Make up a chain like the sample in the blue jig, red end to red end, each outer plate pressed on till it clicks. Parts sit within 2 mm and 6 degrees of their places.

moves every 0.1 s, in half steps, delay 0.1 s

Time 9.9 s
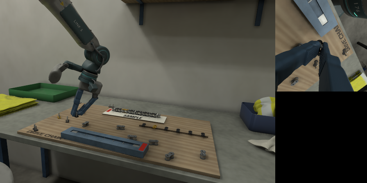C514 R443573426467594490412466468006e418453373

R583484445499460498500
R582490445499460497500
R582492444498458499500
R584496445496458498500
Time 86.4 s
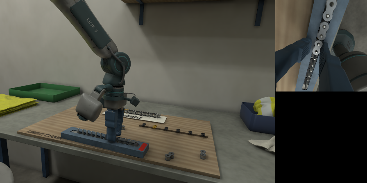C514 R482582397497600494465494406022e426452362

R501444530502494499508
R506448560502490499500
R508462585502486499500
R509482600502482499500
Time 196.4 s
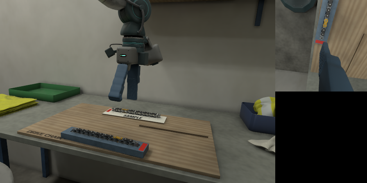C514 R498545392500600500541500591090e417447351

hold
hold
hold
hold
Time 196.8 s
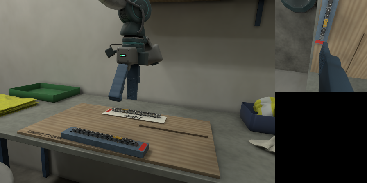C514 R498545392500600500541500591090e417447351

done
